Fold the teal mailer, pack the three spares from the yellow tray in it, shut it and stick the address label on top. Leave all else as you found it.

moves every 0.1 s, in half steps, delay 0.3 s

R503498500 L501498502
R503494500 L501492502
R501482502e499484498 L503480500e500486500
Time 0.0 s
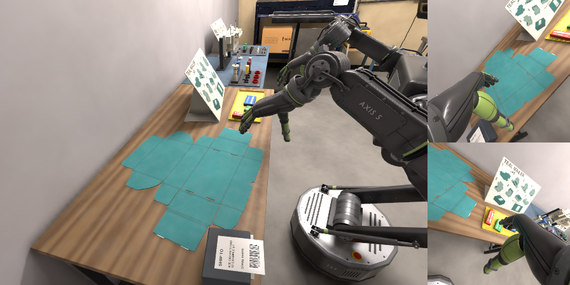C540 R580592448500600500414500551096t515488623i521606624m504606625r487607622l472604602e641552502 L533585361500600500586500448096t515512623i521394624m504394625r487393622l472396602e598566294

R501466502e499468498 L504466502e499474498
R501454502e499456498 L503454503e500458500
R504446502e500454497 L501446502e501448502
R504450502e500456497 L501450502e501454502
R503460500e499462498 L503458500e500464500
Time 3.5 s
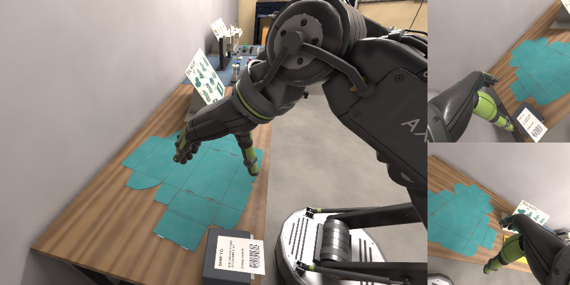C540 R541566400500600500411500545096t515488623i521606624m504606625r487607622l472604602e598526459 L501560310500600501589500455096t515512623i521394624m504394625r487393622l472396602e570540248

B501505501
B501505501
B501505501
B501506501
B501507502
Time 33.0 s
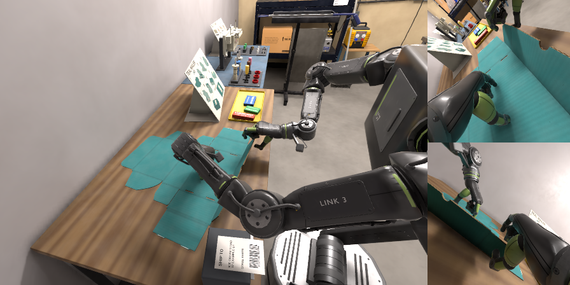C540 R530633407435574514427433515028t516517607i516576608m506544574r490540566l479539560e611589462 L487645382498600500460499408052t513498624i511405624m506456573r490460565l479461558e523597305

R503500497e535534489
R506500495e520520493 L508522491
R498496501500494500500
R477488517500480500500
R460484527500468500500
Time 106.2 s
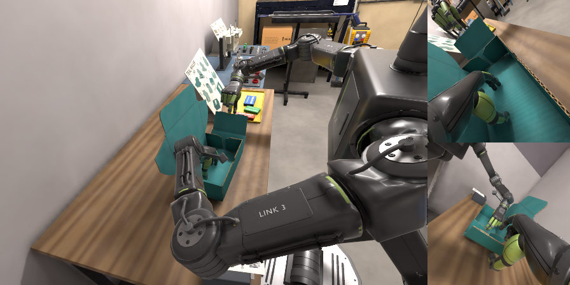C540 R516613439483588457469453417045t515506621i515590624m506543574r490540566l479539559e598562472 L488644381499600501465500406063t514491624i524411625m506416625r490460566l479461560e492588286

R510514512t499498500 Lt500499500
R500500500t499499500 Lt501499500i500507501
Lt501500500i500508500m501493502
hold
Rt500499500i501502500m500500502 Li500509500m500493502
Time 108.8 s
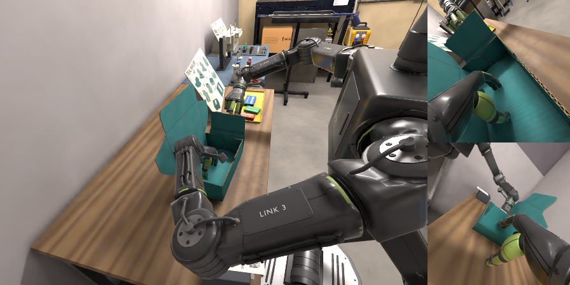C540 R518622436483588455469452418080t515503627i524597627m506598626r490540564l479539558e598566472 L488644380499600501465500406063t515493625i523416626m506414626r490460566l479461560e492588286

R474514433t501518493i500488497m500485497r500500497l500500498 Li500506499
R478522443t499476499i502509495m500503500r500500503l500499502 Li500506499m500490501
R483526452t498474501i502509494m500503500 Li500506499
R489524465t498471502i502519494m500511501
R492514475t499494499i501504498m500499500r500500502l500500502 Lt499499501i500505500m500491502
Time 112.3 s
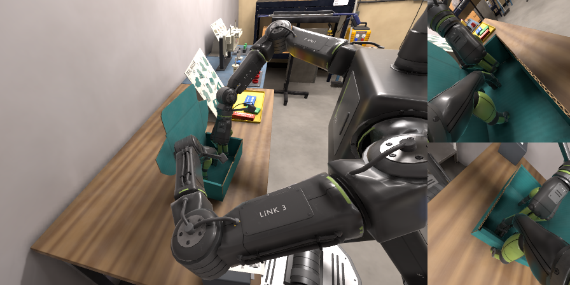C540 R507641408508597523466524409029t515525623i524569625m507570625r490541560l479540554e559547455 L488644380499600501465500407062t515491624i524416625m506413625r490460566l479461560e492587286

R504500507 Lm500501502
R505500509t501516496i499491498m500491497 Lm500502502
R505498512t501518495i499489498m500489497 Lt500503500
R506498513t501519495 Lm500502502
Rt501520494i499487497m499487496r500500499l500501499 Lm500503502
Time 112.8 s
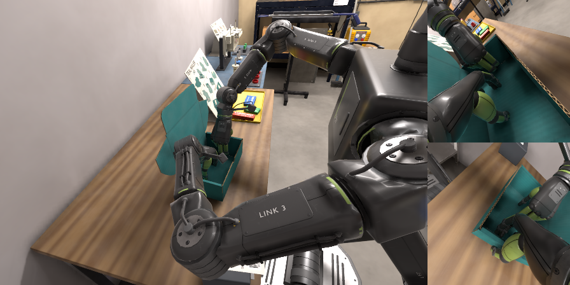C540 R507640408508597523466524409027t515528623i523569625m506570624r490542560l479540554e560547455 L488644380499600500465500407062t515491625i524415625m507412625r490460566l479461560e492587287

Rt502521493i499486496m499486495 Li500501500
Rt502522492i499486496m499487495r500499499 Li500503500
Rt502523492m500487496
Rt502524491i499488497 Lt500503499i500503500
Rt502525490i499488497m500489496
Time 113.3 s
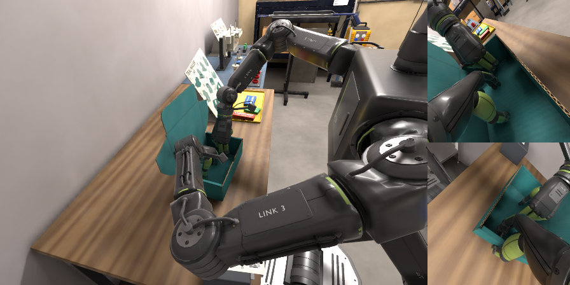C540 R508640409508597523467525409020t515531623i523566625m506566624r490544559l478541553e560546456 L488644380499600501464500407064t515491625i524411625m506413625r490460566l479461560e492587287

Rt503527489i498488496m499489495l500500499 Li500503500
Rt503528488i498488496m499488495r500499499 Lt500499500m500503502
R501498504t503530487i498488495
R500496500t503531487i499488496m500490496 Lt500498501
R498494494t504532486m500492497 Lt500498501
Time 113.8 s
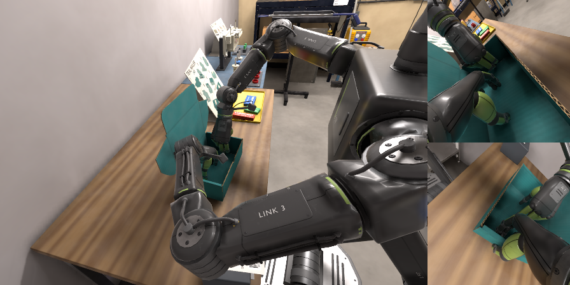C540 R508640409509597524467526409012t515533623i523560624m506560623r490544558l478541553e560546456 L488644381499600501464501407066t515494624i524413625m506414625r490460566l479461560e492588287

Rt504533484m500493497l501501499 Lt500497501
Rt504534483i498492497r500499499 Li500502501
Rt504535482i498491497m499492497 Lt500496500m500501502
Rl500500499
Rm499492496 Lt500496499
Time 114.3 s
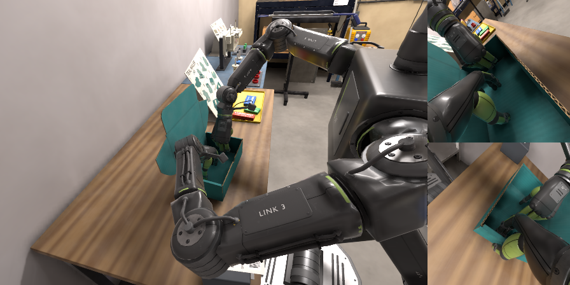C540 R508640410509597524467526409005t515535623i523554623m506555622r490545559l478541552e560546455 L488644381499600501464500407064t515494625i524415625m506415625r490460566l479461560e492587287

hold
Li500502500
Rt505536481m500493496 Lt500501500m500500501
Rt503531485i499494497m500495497 Lt500502500
R498500494t502524490i500497499m500498499 Lt500503500
R498506494t501520492i500500499m500501500
R498510494t501516494i500502500m500502501 Lt500503501
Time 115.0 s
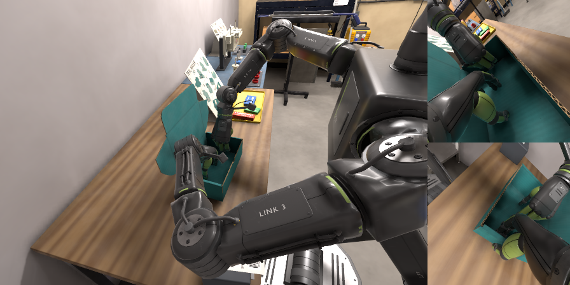C540 R508640409509597524467525409004t515535623i522554623m506554622r489545559l478542551e560546455 L488644381499600501464501407059t515489624i524415626m506415625r490460566l479461560e492588286

R499512496t501514496i500503501m500504502 Lt500501500m500500501
Rt500513496i500503501r500499499
Rt502512497i500500501m500501500r500499499 Lm500499501
Rt502511497
Ri500499500 Li501502500
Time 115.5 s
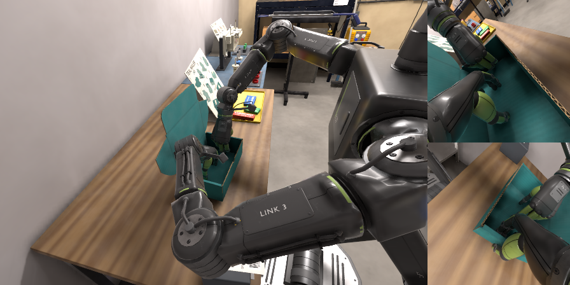C540 R508641409509597524466525409008t514533624i523557624m506557623r489545557l478542551e560546455 L488644381499600501465500406062t515492624i523415626m506415625r490460566l479461560e492588287

R499502496t501506498i500503500m500503501r500499501l500500502
R499500496t500498500i501508501m500508502r500498504l500499503
R499496496t500494500i501510501m500510502r500496508l500499506 Lt500500501
R500488497t500494500i501508501l500498504
R501468502496500501500
R503456503490500503500r500500502l500500502
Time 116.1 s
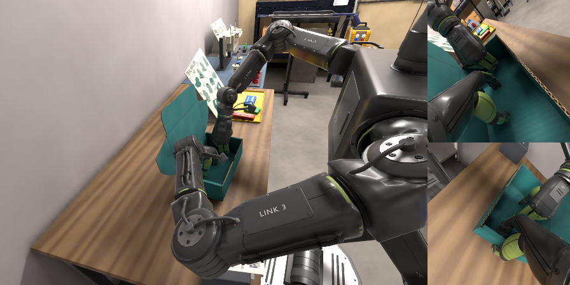C540 R507641409508597523466525409016t515530624i523561625m506562624r490543559l478541553e560547455 L488644381499600501465501406063t515492624i524414625m506414625r490460566l479461560e492588286

R504462505478500508500t500500501r500500501l501500502
R505476506469500510500 Li500503500m500500502
R505490509465500511500t500501500l501500501
R502500509469500510500l500500501
R501514504482500507500
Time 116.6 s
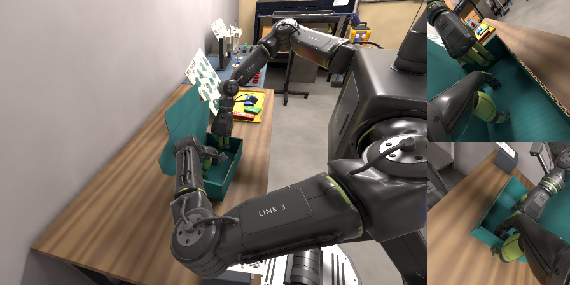C540 R508633409504599511465512407027t515526624i524567625m506568625r490541566l478540558e566546460 L488644381499600500465500406062t515491625i524414625m506414625r490460566l479461560e492587287

R502524499 Li500503501
R502528499 Lt500500499
R503534500
R504532502
Rr501500504l501500501 Li501504500
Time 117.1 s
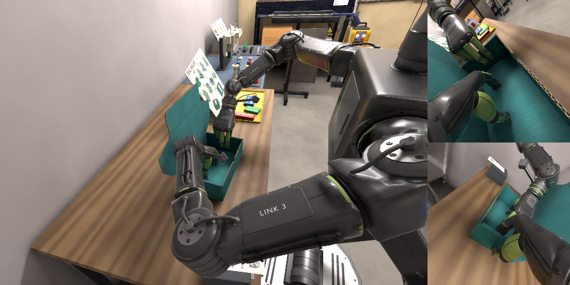C540 R508634410496600493465492406026t515527624i524567625m506568625r490541563l478540559e576557466 L488644381499600500465500406062t515492625i524414625m506414625r490460566l479461560e492587287

Rr501500506
Rr500500507
R507526505r500499508 Li501505499
Rr500499509
R507520505t500495500i500505500m500504500
R507500505501502492500r500499509 Li500502500
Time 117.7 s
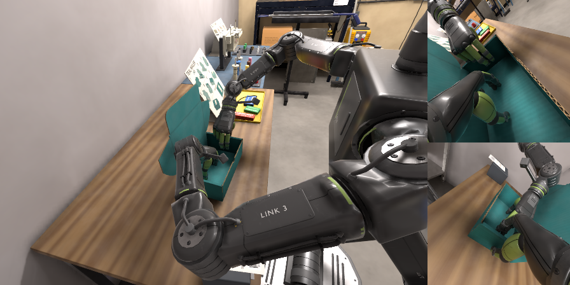C540 R507635409494600494466492406026t515527624i524567625m506568625r490542560l479540559e576558466 L488644381499600501465501406063t515492624i524414626m506414625r490460566l479461560e492588286

R505474506502502490500r500499509 Lt500500501i500500501
R503440503504500492500r499499508 Lm501501502
R500410503506500495500r500500501 Li499498501
R501400502507500496500r500500496
R500410500506500498500r500500498 Li499496500
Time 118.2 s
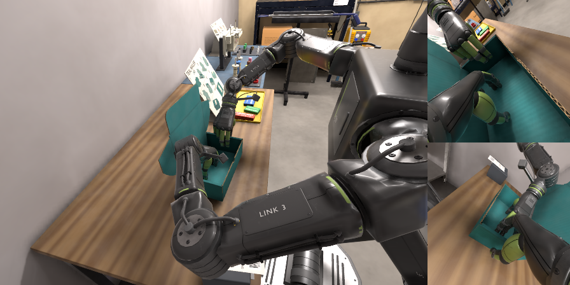C540 R508630411498600495465495407035t515522624i524572625m506571625r490540570l479540560e576555466 L488644381499600501464500407061t515492624i525419625m506415625r490460566l479461560e492588286

R499448498r500500498
Rr500500498 Li498495500
Rr500500498
Rr500500498 Li499495500
Lt499500499
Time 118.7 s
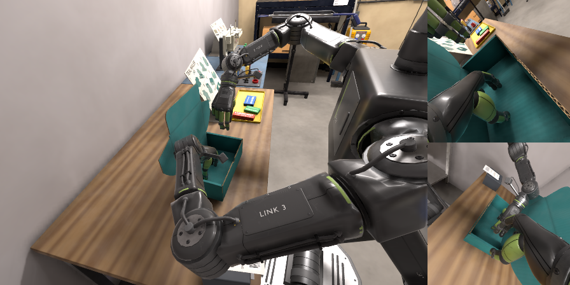C540 R509611411500600500465500406035t515522624i524572625m506572625r490540568l479540560e579543466 L488644381499600501464500407061t515491625i524417625m506414625r490460566l479461560e492587287

R501500502t500497500i500503500m500503500
R509502526502512499500t500485500i500515500m500515500 L501510489t499501499i500495500
R523508561502526499500t500479500i500520500m500521500 L501486489
R533510582500534500500i500517500 L504452492i500499500m501503501
R538508585500536500500 L503416497i500503500m500502499
R538508585500536500500 L503400495t500500501m500500499
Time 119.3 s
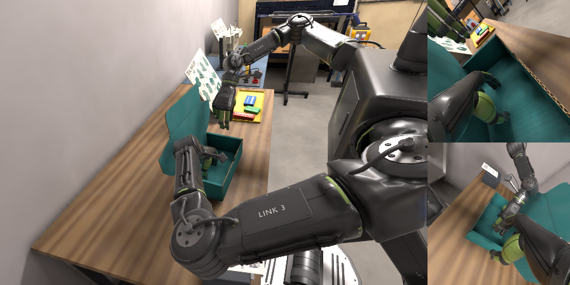C540 R510611416500600500459501409051t515514624i524580626m506580625r490540566l479540560e581543467 L488644380499600499464499407065t515492624i523412625m506412626r490460566l479461560e492587286

R536510582500536500500 L501398489m499499499e485448495
R533510582501536502500 L497406471500500500500i501501500e489448478
R532510583503536500500e565526505 L491416450503500497500
R532508583502534499500 L487436427507500496500
R534510584502536499500 L485456411509500495500
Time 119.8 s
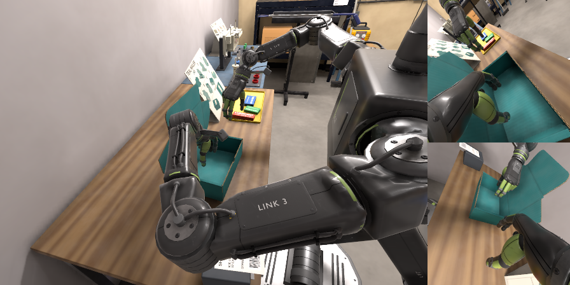C540 R519615440500600499431500428078t515500624i524593625m506593625r490540566l479540560e603546472 L488621378498600497464497407063t514493625i523414625m507415626r490460566l479461560e489577285

R534510584502536499500 L484470401510500494500
R533510585503536500500 L483474399510500494500
R534510584503536500500 L483478399510500494500
R533510585500536500500 L483478399512500495500
R533510585500536500500 L483478399512500495500
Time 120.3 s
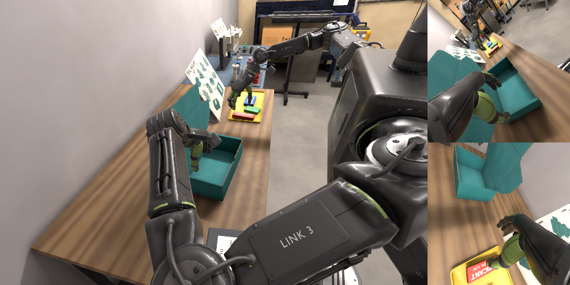C540 R528618464500600500410500456078t515500624i524593625m506593625r490540566l479540560e620552472 L485607356502600505465506407063t514492625i524414625m506414626r490460566l479461560e493571264

R533510585502536499500 L484478401509500495500
R534510584503534500500 L489484431506500495500
R534510584503536500500 L497492471
R534510586502536499500
R533510588500536500500
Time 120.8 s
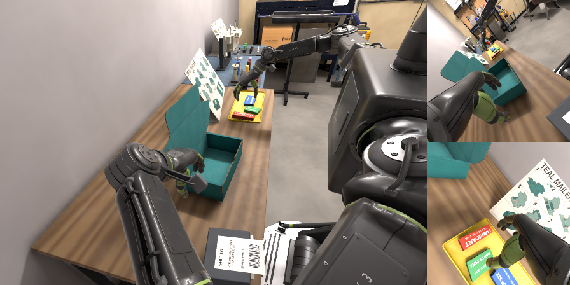C540 R537621488500600500401500489078t515500624i524593625m506593625r490540566l479540560e629556471 L480600330505599516465517408063t514492625i524414625m506414626r490460566l479461560e506569242

R533510585501536502500 L500500500
R533508582503534500500
R525504557502524499500
R508498522
R501498502
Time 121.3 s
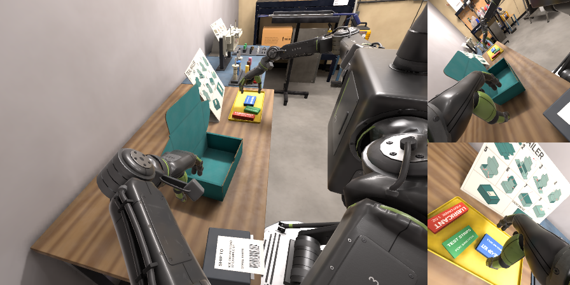C540 R546624512500600500403500523078t515500624i524593625m506593625r490540566l479540560e632557470 L480600329506598516465517408063t514492625i524414625m506414626r490460566l479461560e508568240

hold
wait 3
R503496497 L502498496
hold
L500498497
L500498497
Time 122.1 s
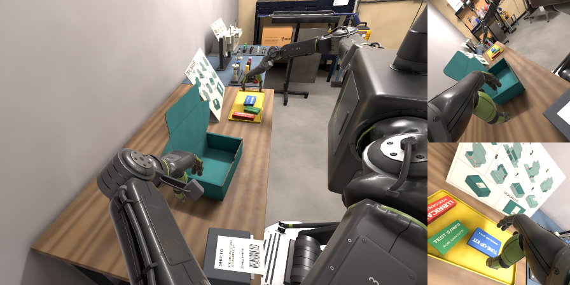C540 R548625517500600500405500530078t515500624i524593625m506593625r490540566l479540560e631557470 L480600328506598516465517408063t514492625i524414625m506414626r490460566l479461560e508568240

hold
R499506496500502500500t500501500
R493536495
R488562495
R492562496
R497552497
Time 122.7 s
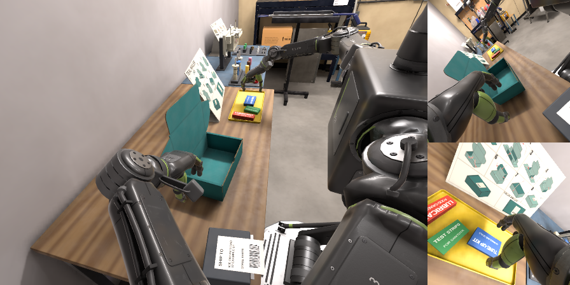C540 R548626517500600500405500531078t515500624i524593625m506593625r490540566l479540560e631557470 L480600328506598516465517408063t514492625i524414625m506414626r490460566l479461560e508568240

R500540497
R500526497
R502510499
R502500499
hold
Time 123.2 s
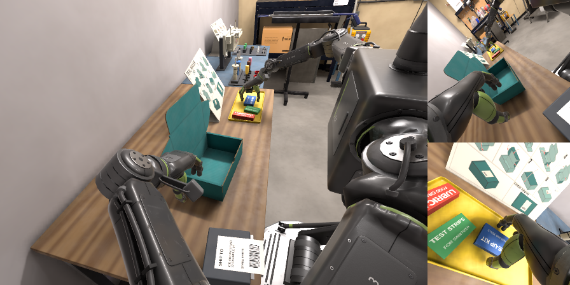C540 R546641516500600499405501531077t515501624i524593625m506593625r490540566l479540560e624559472 L480600328506598516465517408063t514492625i524414625m506414626r490460566l479461560e508568240

Rt500507500i500495500m500495500
hold
Ri500495500
Rt500506500i500495500m500495500
Rt500505500i500495500m500495500
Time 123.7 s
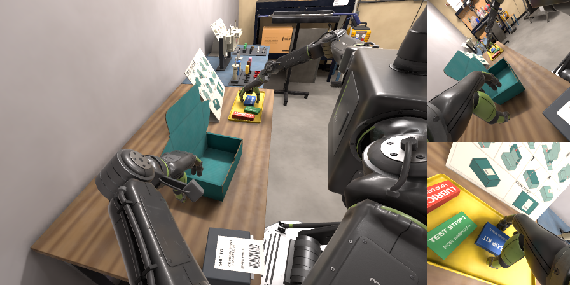C540 R545643516500600500405500531072t515504624i524591625m506591625r490540566l479540560e623560472 L480600328506598516465517408063t514492625i524414625m506414626r490460566l479461560e508568240

Rt500505500i500495500
Rt500504500i500495500m500495500
Rt500504500i500495500m500495500
Rt500499500i500495500
Rt500499500i500495500m500501500
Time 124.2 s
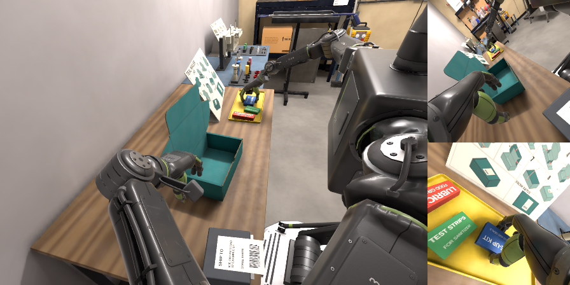C540 R545643516500600500405500531058t515512624i524585625m506584625r490540566l479540560e623560472 L480600328506598516465517408063t514492625i524414625m506414626r490460566l479461560e508568240

Ri500495500
Ri500495500
Rt501507500i499497500m500497500
Rt501515499i499494500m500492500r500500497l500500498
Rt502523497i499490499m500489498
Rt501522497i499489499m500490498r500500497l501500497
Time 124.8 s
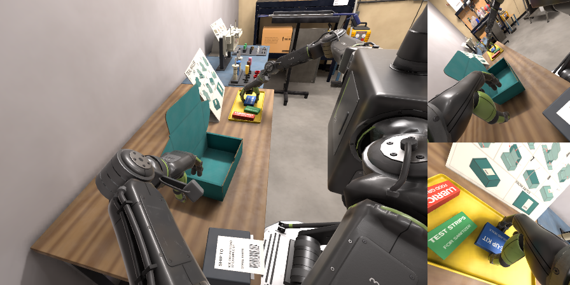C540 R546643516500600500405500531057t515510624i524581625m506584625r490540566l479540560e623560472 L480600328506598516465517408063t514492625i524414625m506414626r490460566l479461560e508568240

Rt501522497i499487499m500488498r500500497
Rr500500497l501500498
R502496499r500500497l500500498
R502482499t501522496r500500497l500500498
R499460498
R499426498r500501497l500501498
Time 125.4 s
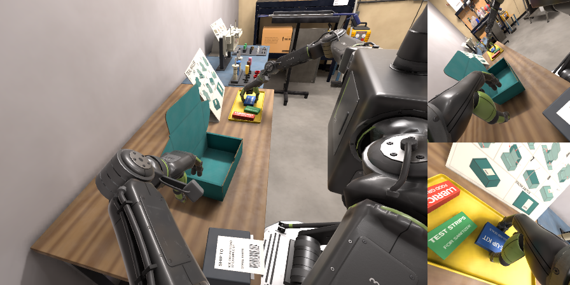C540 R545643516500600500405500531052t515514624i524581626m506581625r490540562l479540556e623560472 L480600328506598516465517408063t514492625i524414625m506414626r490460566l479461560e508568240

R499416498
R502446499
Rr499501499l500501498
hold
hold
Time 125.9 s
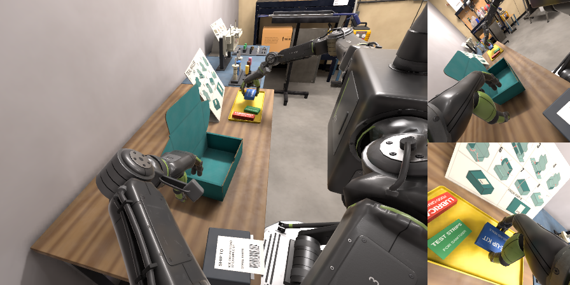C540 R546630516500600500405500531052t515514624i524580626m506581625r491540558l479541553e628558471 L480600328506598516465517408063t514492625i524414625m506414626r490460566l479461560e508568240

Rr500501499
R500496497
R494492474500488500500
R483488443500472500500r500502499
R479486429500464500500
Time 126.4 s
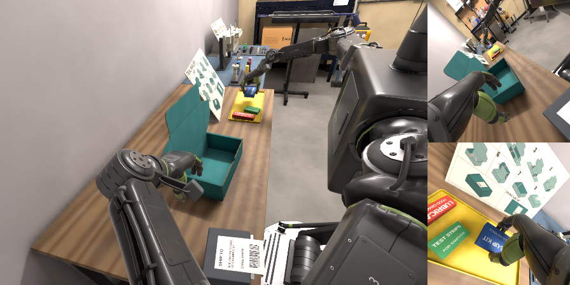C540 R546628516500600500405500531052t515514624i524580626m506581625r490541557l478542551e629557471 L480600328506598516465517408063t514492625i524414625m506414626r490460566l479461560e508568240

R478484424500462500500
R478484422498462501500
R478486424498462501500
R479486426500462500500
R478486424500462500500
